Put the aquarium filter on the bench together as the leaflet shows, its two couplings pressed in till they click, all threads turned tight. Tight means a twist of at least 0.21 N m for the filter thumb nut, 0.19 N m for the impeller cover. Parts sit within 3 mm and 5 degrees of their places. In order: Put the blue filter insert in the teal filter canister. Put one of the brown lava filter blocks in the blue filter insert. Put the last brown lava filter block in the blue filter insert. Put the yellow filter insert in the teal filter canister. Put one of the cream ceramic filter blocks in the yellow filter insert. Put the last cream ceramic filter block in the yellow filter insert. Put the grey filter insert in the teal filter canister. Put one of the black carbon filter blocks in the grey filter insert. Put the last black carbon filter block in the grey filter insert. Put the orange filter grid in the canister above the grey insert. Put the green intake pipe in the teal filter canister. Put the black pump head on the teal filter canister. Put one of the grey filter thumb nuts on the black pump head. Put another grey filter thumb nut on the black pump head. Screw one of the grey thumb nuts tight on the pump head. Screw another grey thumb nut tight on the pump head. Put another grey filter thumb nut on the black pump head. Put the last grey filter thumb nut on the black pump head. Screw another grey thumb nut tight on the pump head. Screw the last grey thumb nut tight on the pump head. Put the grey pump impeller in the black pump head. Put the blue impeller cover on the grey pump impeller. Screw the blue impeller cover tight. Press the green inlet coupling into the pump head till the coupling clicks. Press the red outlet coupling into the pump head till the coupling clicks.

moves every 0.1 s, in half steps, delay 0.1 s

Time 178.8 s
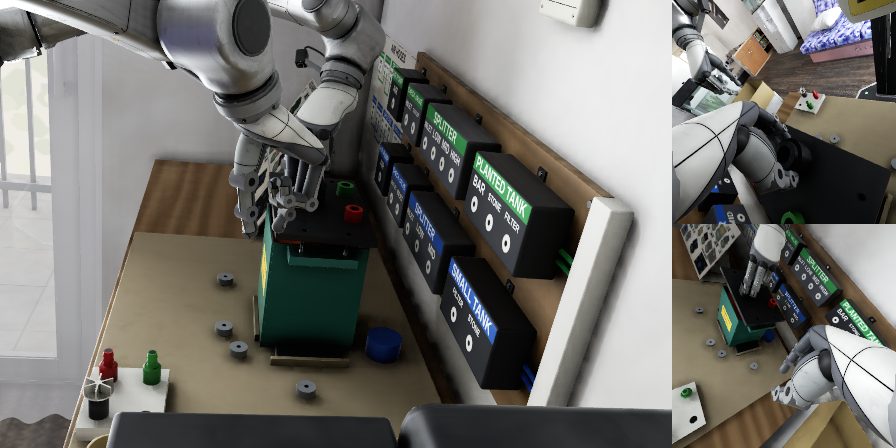C523 R494573418493600494573509567012t515531634i517571635m507547580r489543571e415501346 L504586488507600499538499593048t513482634i527418635m507418636r488453560e443529560

L498506502t501471493
L498504502t501471493
Lt501471493i497514497
Lt501471493
L496494502t501471493
Lt501471493
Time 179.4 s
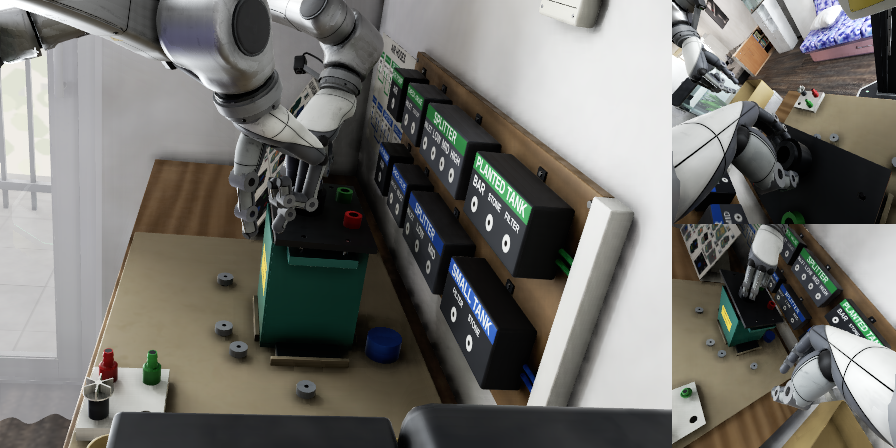C523 R494573418493600494573509567012t515531634i517571635m507547580r489543571e415501346 L504588488507600498538499593048t513482634i526418635m507418636r488453560e443530561

Lt501471493
Lt501471493
L496494504t501471493
Lt501471493
Lt501471493
Lt501471493
Lt501471493
L496496504t500471493
L496502504t500471493
L496510502t500471493
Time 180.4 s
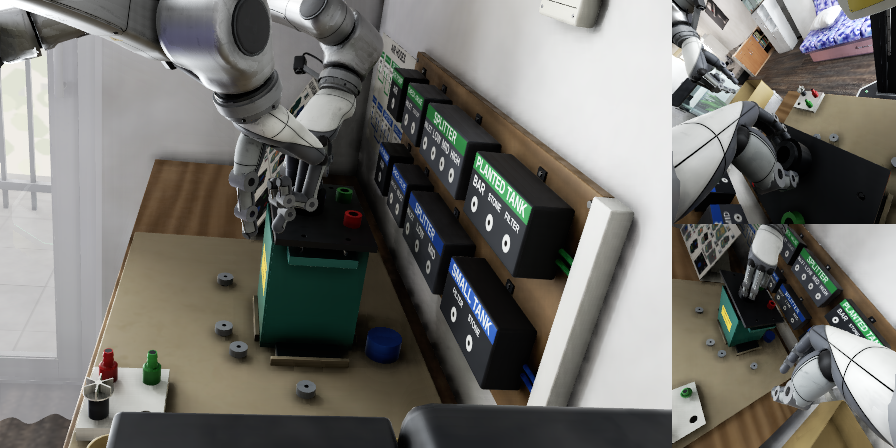C523 R494573418493600494573509567012t515531634i517571635m507547580r489543571e415501346 L504588488507600498538499593048t513482634i526418635m507418636r488453560e443531561

L496514502500500498500t500471493e504508496
L498512502t500471493e504508496
L498504502t500471493e504506496
Lt500471493e504502494
Lt500471493
